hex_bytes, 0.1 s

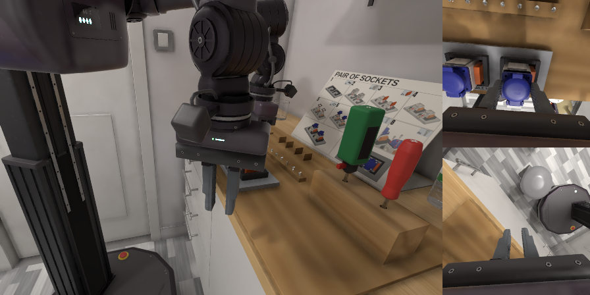R 8 201 256, 1 100 0, -97 1 26, 19. L 86 223 517, -7 100 -2, 30 0 -95, 50. Base. Camera 317, 2 41 91, 100 -5 0

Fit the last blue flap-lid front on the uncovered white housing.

800800800800800800D47800800800800800800945800800800
